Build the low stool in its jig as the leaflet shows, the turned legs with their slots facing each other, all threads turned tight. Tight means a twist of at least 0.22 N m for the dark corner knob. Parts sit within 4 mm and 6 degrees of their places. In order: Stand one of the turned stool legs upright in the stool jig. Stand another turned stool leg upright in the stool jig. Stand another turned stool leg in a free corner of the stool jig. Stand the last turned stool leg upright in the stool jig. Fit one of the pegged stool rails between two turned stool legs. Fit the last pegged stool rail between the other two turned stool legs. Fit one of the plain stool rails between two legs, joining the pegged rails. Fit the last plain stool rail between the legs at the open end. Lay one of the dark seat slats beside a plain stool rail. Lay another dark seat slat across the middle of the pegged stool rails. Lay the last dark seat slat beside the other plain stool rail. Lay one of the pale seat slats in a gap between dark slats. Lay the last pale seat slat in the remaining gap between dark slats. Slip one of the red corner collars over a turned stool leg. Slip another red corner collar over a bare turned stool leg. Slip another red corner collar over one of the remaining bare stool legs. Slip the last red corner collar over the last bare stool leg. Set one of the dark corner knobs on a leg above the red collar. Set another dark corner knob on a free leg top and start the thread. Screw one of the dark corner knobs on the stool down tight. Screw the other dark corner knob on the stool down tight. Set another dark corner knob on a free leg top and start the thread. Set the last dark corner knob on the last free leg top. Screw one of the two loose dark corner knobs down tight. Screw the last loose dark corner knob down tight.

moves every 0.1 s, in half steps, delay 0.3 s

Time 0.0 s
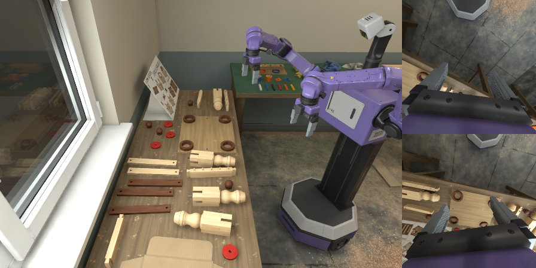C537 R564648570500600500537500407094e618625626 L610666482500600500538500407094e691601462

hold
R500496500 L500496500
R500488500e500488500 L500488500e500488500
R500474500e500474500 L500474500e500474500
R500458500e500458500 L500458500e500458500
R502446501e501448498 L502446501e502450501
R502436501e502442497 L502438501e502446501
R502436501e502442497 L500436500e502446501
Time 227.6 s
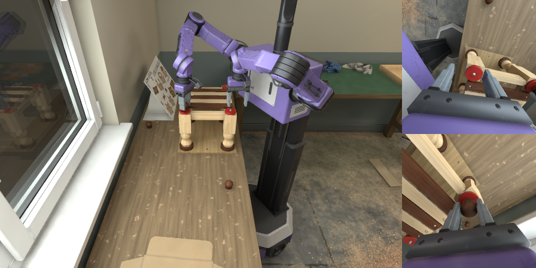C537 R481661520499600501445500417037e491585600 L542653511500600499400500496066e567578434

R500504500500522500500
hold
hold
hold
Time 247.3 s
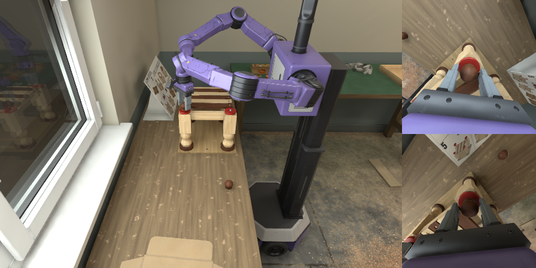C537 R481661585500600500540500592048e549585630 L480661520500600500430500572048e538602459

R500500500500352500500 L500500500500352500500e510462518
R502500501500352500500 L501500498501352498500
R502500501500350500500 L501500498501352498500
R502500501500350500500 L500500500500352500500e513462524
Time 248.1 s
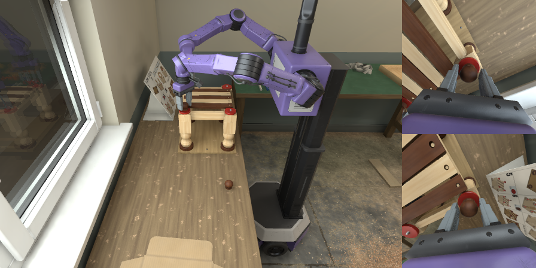C537 R482661585500600500403500523048e549588632 L480661520500600500441500419048e542589465

R500500500500356500500 L500500500500356500500
R500500500500394500500 L501500498500396500500e512476526
R500500500500442500482 L500498500500442500481
hold
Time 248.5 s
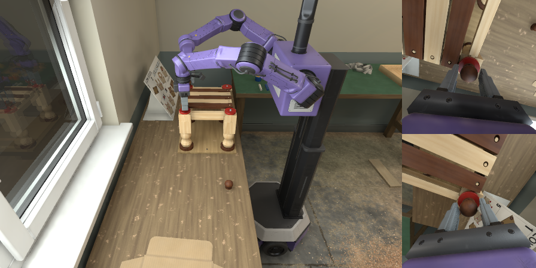C537 R482661585500600500420500440048e549588632 L480661520500600500524500403048e544582471

hold
hold
R503500499500506500500 L500500500502506501500
R503500499500544500500 L500500500502544501490
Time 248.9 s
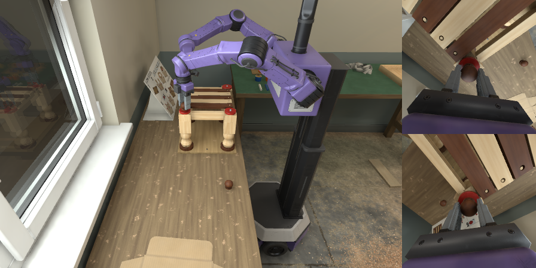C537 R482661585500600500456500410037e549588632 L480661520500600500565500424037e546579475

R500500500501590498490 L500500500500590500500
R500500500501628498500 L500500500500624500500e485532463
R500500500501642498500 L500500500502640501500
R501500498500648500500 L500500500502644501500
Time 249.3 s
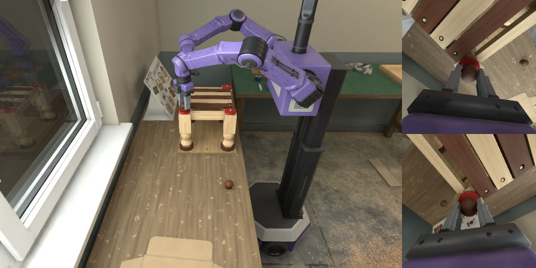C537 R482661585500600500450500413037e549588633 L480661520500600500560500420037e546579474

R503500499500648500500 L500500500500646500500e484540465
R503500499500650500500 L500500500500646500500
R501500498500650500500 L500500500500646500500
R501500498501650498500e502490489 L500500500500646500500e488544474
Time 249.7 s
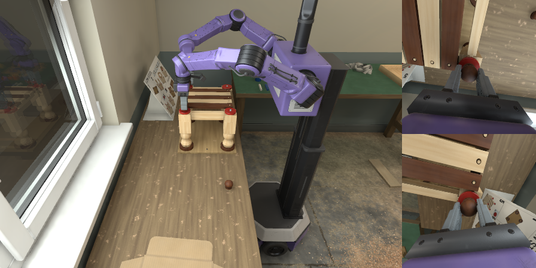C537 R481661585500600500404500473037e549588632 L480661520500600500488500401036e543585469

R501500498500650500500 L500500500500646500500
R501500498500650500500 L500500500500646500500
R501500498500650500500 L500500500500646500500e488546481
R500500500498648499500 L502500501500646500500
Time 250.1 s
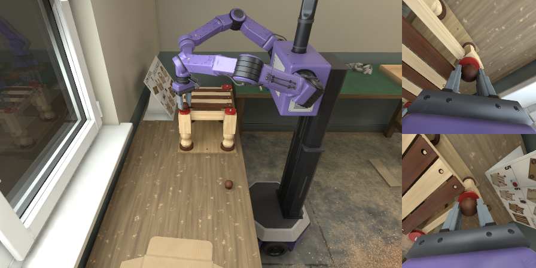C537 R482661585500600500417500556037e549587631 L480661520500600500417500444036e541591464

R500500500498648499500 L502500501500646500500
R501500498500650500500 L500500500500648500500e491544488
R501500498500650500500e502488489 L500500500500648500500
R501500498500650500500 L500500500500646500500
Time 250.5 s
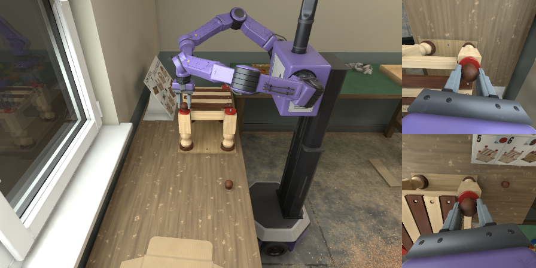C537 R482661585500600500490500600037e549586630 L480661520500600500403500526036e539599460

R501500498500650500500 L500500500500646500500
R500500500500650500500 L502500501500646500500e496538495
R500500500500648500500 L502500501500646500500
R500500500500648500500e505486489 L500500500500646500500e494544499
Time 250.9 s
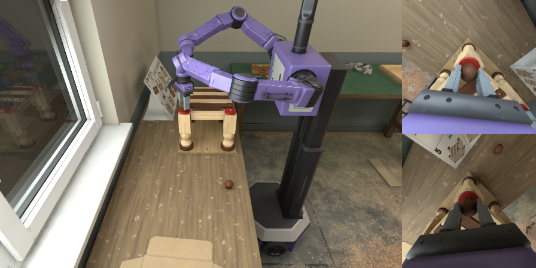C537 R482661585500600501570499571037e550584629 L480661520500600500457500590036e538606459

R501500498500650500500 L500500500500646500500
R501500498500650500500 L500500500500648500500e497540501
R501500498500644500500e505486484 L500500500499642502500
R500500500500606500500 L500500500499604502500e496534502
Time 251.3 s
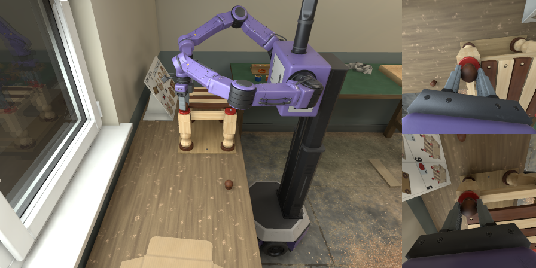C537 R482661585500600500600500493037e550583627 L480661520500600500540500592036e537612458

L500500500499558502500
R501500498500522500500
hold
hold
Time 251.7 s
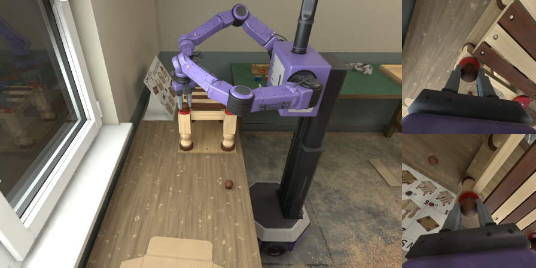C537 R482661585500600500563500423037e551580625 L480661520500600500593500536036e536618458

hold
R500500500500500500511 L499500502499500502512
hold
hold
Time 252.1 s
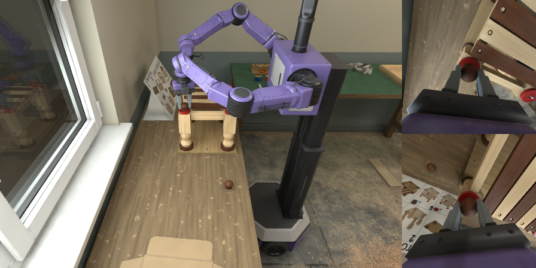C537 R482661585500600500555500417037e551579624 L481661520500600500596500527036e536620458

hold
R502500501500478500500 L500498500500478500500
R502500501500432500500 L501498498500432500500
R500500500500390500500 L501498498500390500500e503472495
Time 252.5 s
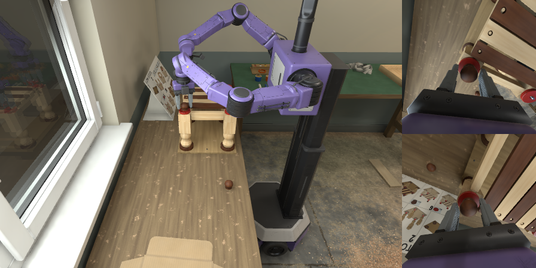C537 R482661585500600500555500417048e551579624 L480661520500600500596500527048e536620459

R500500500500364500500 L500500500502366501500
R500500500500354500500 L500500500502356501500
R500498500500352500500 L500500500502354501500e504462498
R500500500500350500500 L500498500501354498500
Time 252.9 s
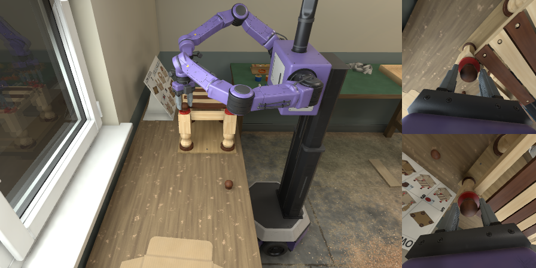C537 R482661585500600500584500446048e550580625 L480661520500600500578500563048e536617458

R500500500500350500500 L500500500501354498500e505462503
R500500500500352500500 L500500500500352500500e507460504
R500500500500352500500 L500500500500352500500
R500500500500352500500 L503498499500354500500e506462506
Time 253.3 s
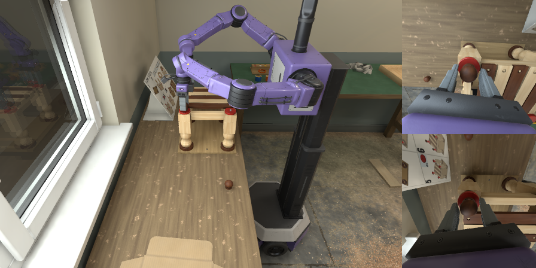C537 R482661585500600500596500529048e550582628 L480661520500600500504500600048e537610458

R500500500500350500500 L501498498500354500500
R500498500500350500500 L500498500500354500500e505466510
R500500500498352499500 L500500500500354500500
R502500501498352499500 L500500500500352500500
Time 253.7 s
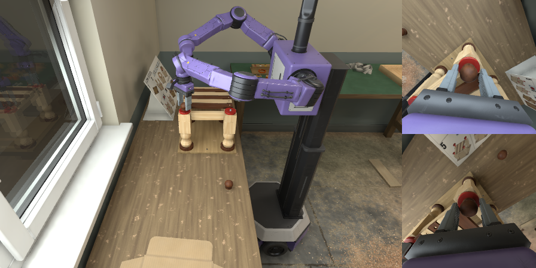C537 R482662585500600500540500592048e549584629 L480661520500600500427500568048e538603459

R501500498498352499500 L500500500500352500500e510462515
R500500500500350500500 L500498500500354500500
R500498500500350500500 L501498498500354500500
R500498500500352500500e501500503 L501498498502354501500e513460522
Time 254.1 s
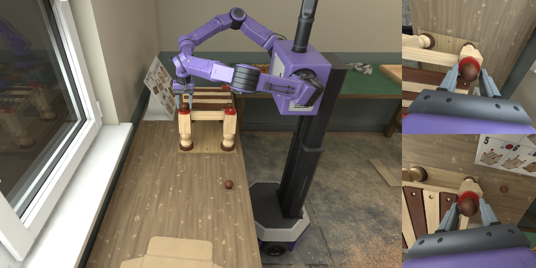C537 R482661585501600500456500590048e549586631 L480661520500600500401500489048e539597461

R502500501500352500500 L500500500502354501500
R502500501500352500500 L500500500500354500500e513464524
R500500500500350500500 L500500500500352500500
R500500500498350499500 L500498500500352500500
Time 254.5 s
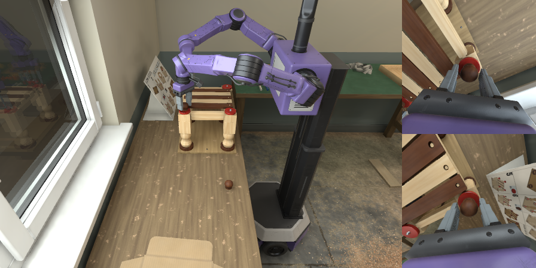C537 R482661585500600500403500524048e549587631 L480661520500600500443500418048e541590464

R500500500498350499500 L500498500502352501500e517464534
R500500500500374500500 L500498500502376501500
R500500500500420500500 L501500498500420500500
R501500498500462500482 L501500498500464500481
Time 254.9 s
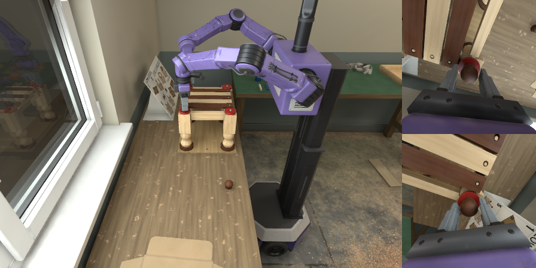C537 R482661585500600500420500441048e549587632 L480661520500600500526500403048e543583470

hold
L500500500500498500500
hold
R500500500500522500500 L500500500500522500500
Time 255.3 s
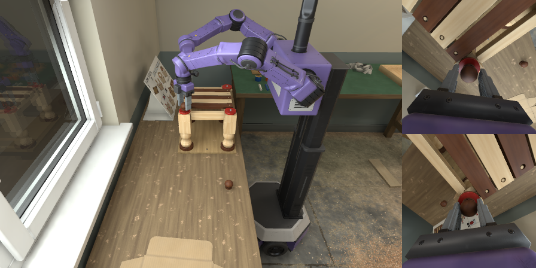C537 R482661585500600500454500411037e548588633 L480661520500600500566500425037e545580474

R500500500500568500490 L500500500500566500500
R500500500500612500500 L500500500500610500490e486528468
R500500500500638500500 L500500500500634500500
R500500500500646500500e501490494 L500500500500644500500e483540462
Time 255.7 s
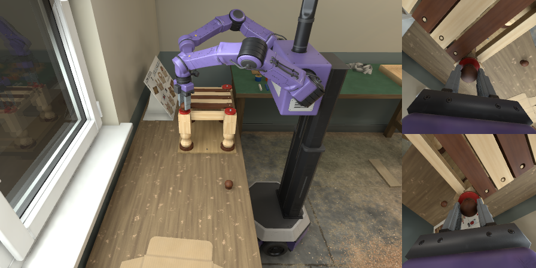C537 R482661585500600500449500414037e548588633 L480661520500600500561500421037e545580473

R501500498500648500500 L500500500500646500500
R501500498500648500500 L500500500500646500500e484542469
R501500498500648500500 L500500500500646500500
R501500498500650500500 L500500500500646500500e487542476
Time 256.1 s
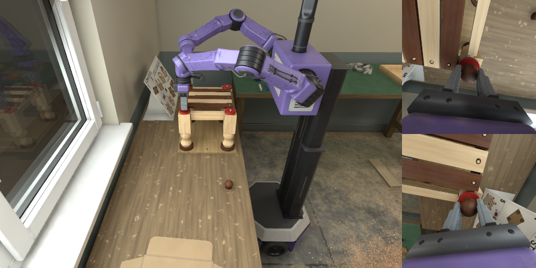C537 R482661585500600500403500474037e549588632 L480661520499600500489500401037e543584468

R501500498500650500500 L500500500500646500500
R501500498500650500500 L499500502500646500500e488544481
R500500500500650500500 L501500503500646500500
R500500500500650500500 L501500503500646500500e490544485
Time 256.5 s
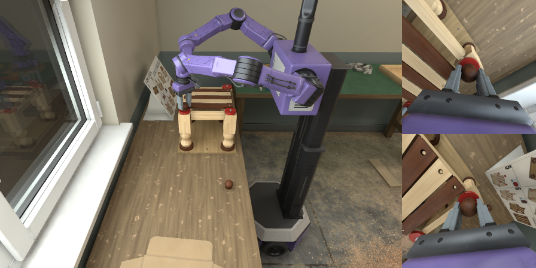C537 R482662585500600500418500557037e549586631 L480661520500600500418500443037e541591463

R501500498500650500500 L501500503500646500500
R501500498500648500500 L501500503500646500500e493542489
R501500498500648500500 L502500501502646501500
R501500498500650500500e503488488 L502500501502648501500e493542489
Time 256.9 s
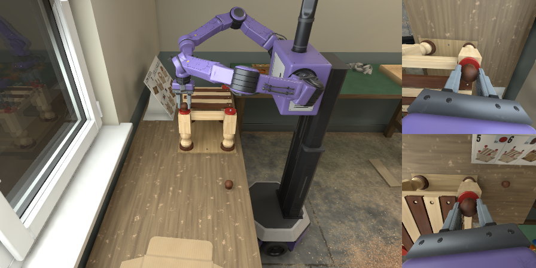C537 R482662585500600500492500600037e549585631 L480661520500600500403500525037e539598460

R501500498500650500500 L502500501502648501500
R501500498500650500500 L501500503500646500500e492546498
R501500498500650500500 L501500503500646500500
R501500498500648500500 L501500503500646500500
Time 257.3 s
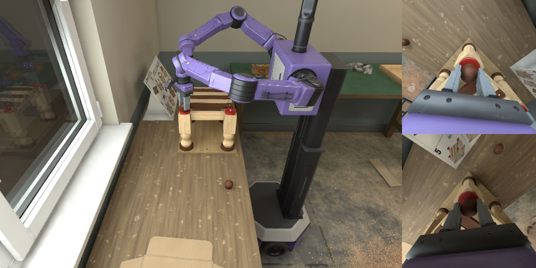C537 R482662585500600500571500571037e549584629 L480661520500600500456500590037e538605459

R501500498500650500500 L502500501500646500500e495542501
R501500498500650500500 L502500501500646500500
R501500498500650500500 L502500501500646500500
R500500500500626500500e505492484 L500500500500626500500e498534503
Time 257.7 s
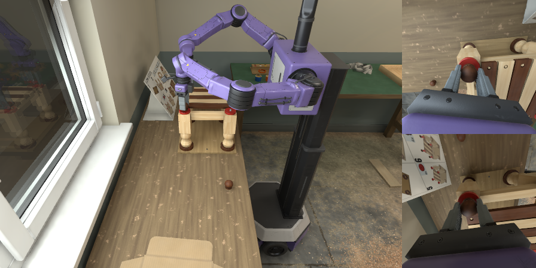C537 R482662585500600500600500491037e550582627 L480661520500600500538500592037e537612458

R500500500500582500500 L500500500500582500500
hold
hold
hold
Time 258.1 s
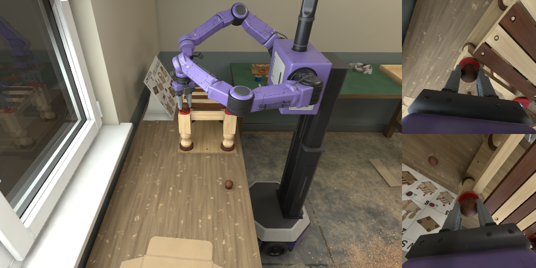C537 R482662585500600500563500422037e550579625 L480661520500600500593500537037e536618458

hold
R500500500500500500511 L500500500500500500511
hold
hold
hold
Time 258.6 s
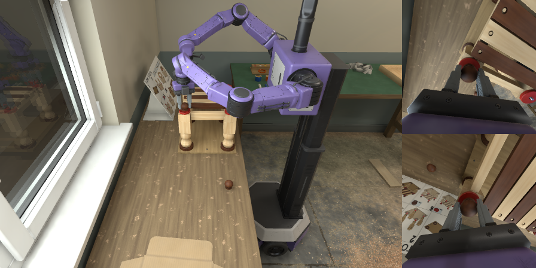C537 R482662585500600500555500416037e550579624 L480661520500600500596500528037e536620459

R501500498500494500500 L502498501500494500500
R501500498500456500500 L502498501500458500500
R500500500500410500500 L500500500500412500500e502476497
R502500501500374500500 L500500500502376501500
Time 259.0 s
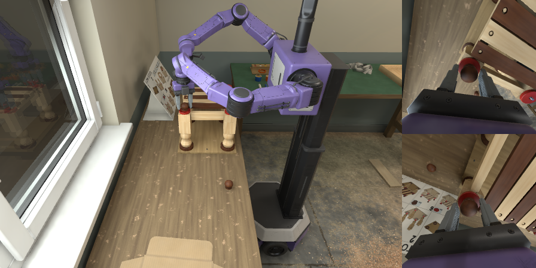C537 R482662585500600500555500416048e550579624 L480661520500600500596500528048e536620459

R502498501498358499500 L500500500500358500500e506466494
R502500501498352499500 L500498500500354500500
R500500500500350500500 L500498500500354500500e504464500
R500498500500350500500 L500498500500354500500
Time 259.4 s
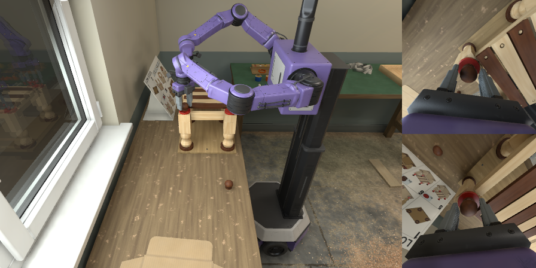C537 R482662585500600500589500454048e550580626 L480661520500600500570500571048e536616458

R500498500500350500500 L500500500500354500500e506460501
R500500500500350500500 L501500498500354500500
R500500500500350500500 L500500500500354500500e507464504
R500500500500352500500 L500498500500354500500
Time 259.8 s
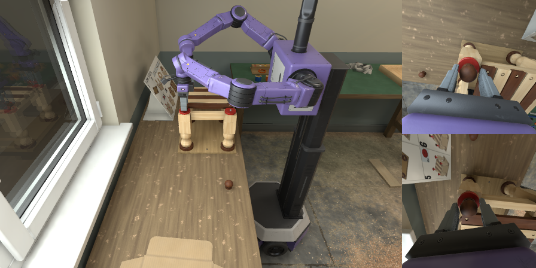C537 R482662585500600500592500538048e550583628 L480661520500600500492500600048e537610458

R500500500500352500500 L500500500500354500500e508466507
R500500500498350499500 L500498500500354500500
R500500500498350499500 L502500501500354500500
R500500500498350499500 L500498500500352500500e511460513
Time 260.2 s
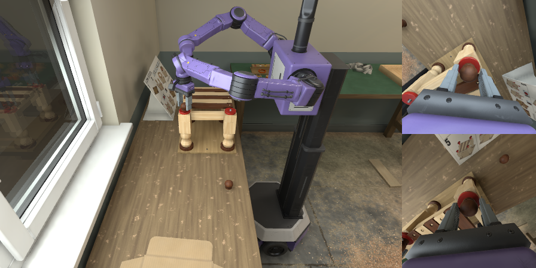C537 R482662585500600500530499595048e549585630 L480661520500600500420500560048e538603459

R500500500499350502500 L500498500500352500500
R500500500499350502500 L500500500502354501500e510464515
R501500498500350500500 L501498498502354501500
R500500500500352500500 L501500498500354500500e513462522
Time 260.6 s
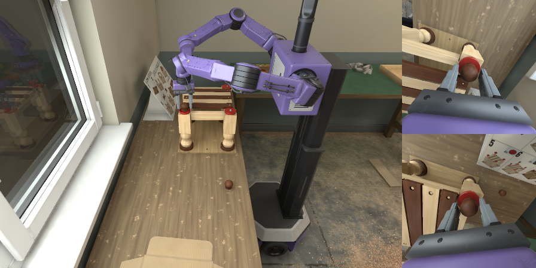C537 R482662585501600500446500584048e549586631 L480661520500600500402500478048e539596461

R500500500500352500500 L500498500500354500500
R500500500498352499500e500500500 L500500500500354500500e513464529
R502500501500350500500 L500498500500354500500
R500498500500350500500 L500500500500354500500
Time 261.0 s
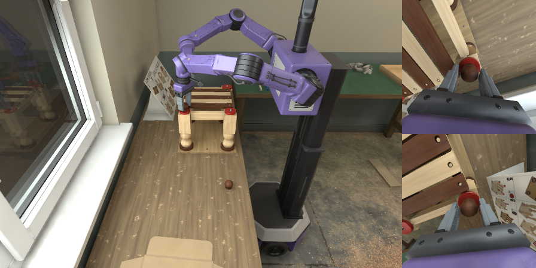C537 R482662585500600500401500513048e548587632 L481661520500600500453500412048e541589464

R501498498500356500500 L501498498502358501500e515466533
R500500500500394500500 L500498500502396501500
R500500500500442500482 L500500500500442500482
R500500500
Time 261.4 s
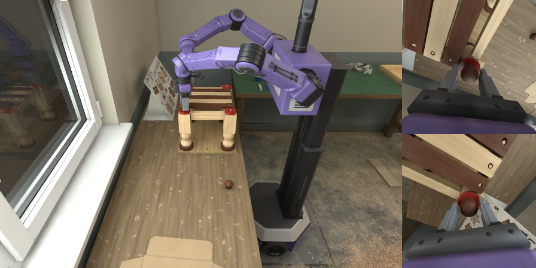C537 R482662585500600500427500432048e549588632 L480661520500600500536500407048e544583470

hold
L501500498500500500500
R500500500500504500500 L501500498500506500500
R500500500500544500500 L500500500500544500490
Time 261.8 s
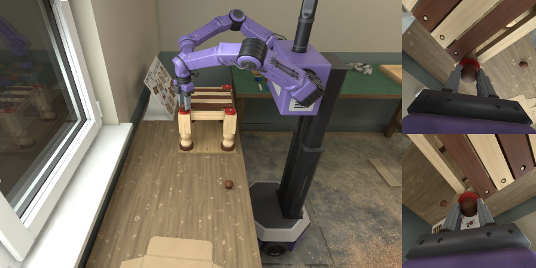C537 R482662585500600500455500411037e548588633 L480661520500600500566500425037e545580473

R500500500500590500490 L500500500500590500500
R500500500500628500500 L500500500500626500500e485532467
R500500500501642498500 L500500500500640500500
R500500500501648498500 L500500500500644500500e482542464
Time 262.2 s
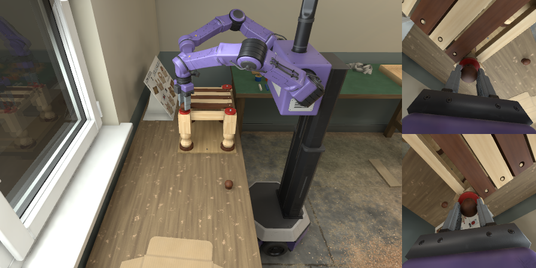C537 R482662585500600500444500417037e549588633 L481661520499600500556500417037e545580473

R500500500501648498500 L500500500500646500500
R503500499500650500500 L500500500500646500500e484544472
R503500499500650500500 L500500500500646500500
R503500499500650500500e501490491 L500500500500646500500e487544478
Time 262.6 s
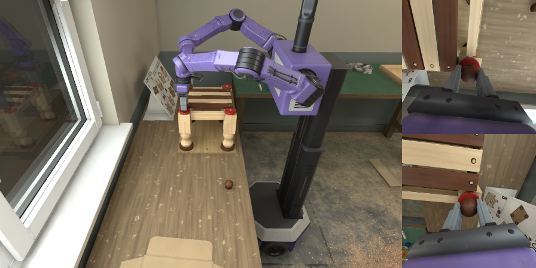C537 R481662585500600500401500484037e549588632 L481661520500600500479500402037e543585467

R501500498500650500500 L499500502499646502500
R501500498500650500500 L499500502499648502500e487544483
R501500498500648500500 L499500502499648502500
R501500498500648500500 L501500503499646502500
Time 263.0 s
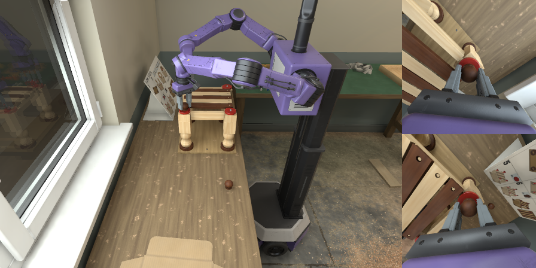C537 R482662585500600500424500565037e549587632 L481661520500600500412500452037e540593463

R501500498500650500500 L501500503502646501500e492544486
R501500498500650500500 L501500503502646501500
R501500498500650500500 L501500503502646501500
R501500498500650500500 L501500503502646501500e492544493
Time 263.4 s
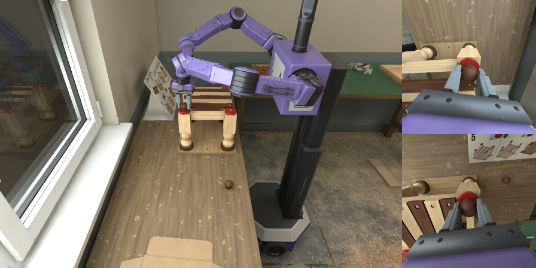C537 R482662585500600500501500600037e549585630 L480661520500600499406501535037e538599460

R501500498500650500500 L502500504502648501500
R501500498500648500500e503488488 L501500503502648501500
R501500498500648500500 L501500503500646500500
R501500498500650500500 L502500501500646500500e497540498
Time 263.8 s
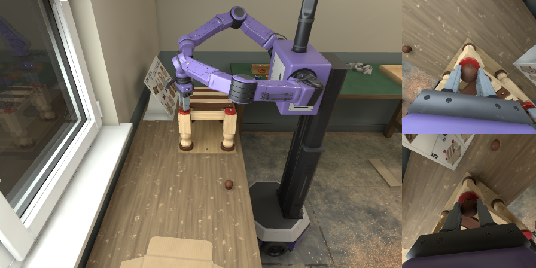C537 R482662585500600500578500563037e549584629 L480661520500600499465501594037e537606459

R501500498500650500500 L502500501500646500500
R500500500500650500500 L502500501500648500500e497542501
R500500500500644500500e503486483 L502500501500642500500
R500500500500606500500 L502500501500604500500
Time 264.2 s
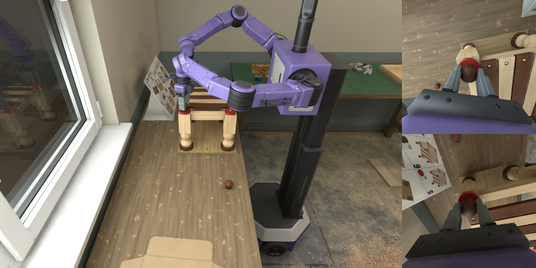C537 R482662585500600500598500481037e550582627 L480662520499600500548501588037e537613458

R500500500500558500500 L500500500500558500500
R500500500500522500500
hold
hold
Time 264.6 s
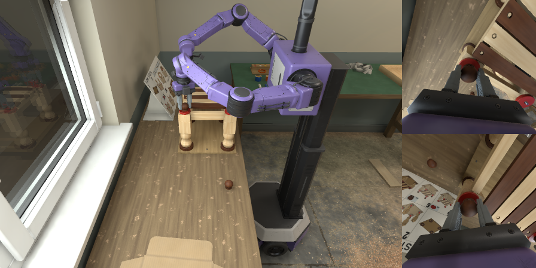C537 R482662585500600500559500419037e550580625 L481662520499600500594501533037e536619458

hold
R500500500500500500511 L500500500500500500511
hold
hold
hold
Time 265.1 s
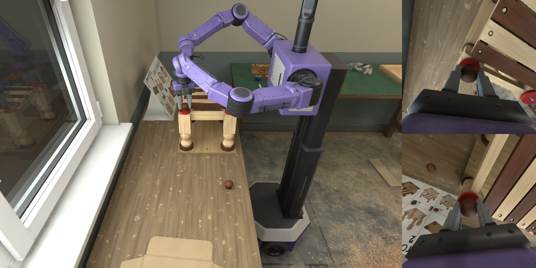C537 R482662585500600500555500416037e550580625 L480662520499600500596500528037e536620458

R501500498500478500500 L500500500500478500500
R501500498500432500500e497502501 L500500500500432500500e501486498
R500500500500388500500 L500500500500390500500
R500500500500364500500 L501500498500366500500e501470498
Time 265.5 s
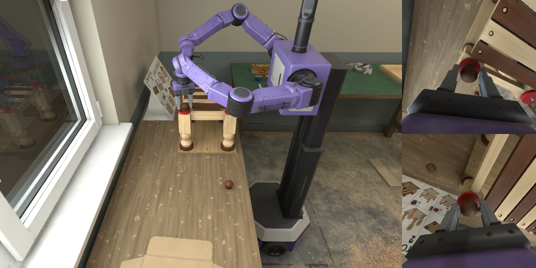C537 R482662585500600500555500416048e550580625 L480662520500600500596500528048e536619458

R502500501500354500500 L500498500500356500500
R502500501500352500500 L500498500500354500500
R500500500500350500500 L500498500502354501500e507458497
R500500500500352500500 L502500501502354501500
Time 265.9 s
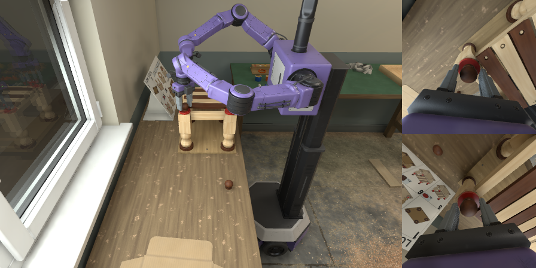C537 R482662585500600500589500455048e550581626 L480662520500600500570500571048e536616458

R500498500500352500500 L501500498502354501500e504468500
R500498500500350500500 L501498498500352500500
R500500500500350500500 L500500500501352498500
R500500500500350500500 L500500500501354498500e506462509
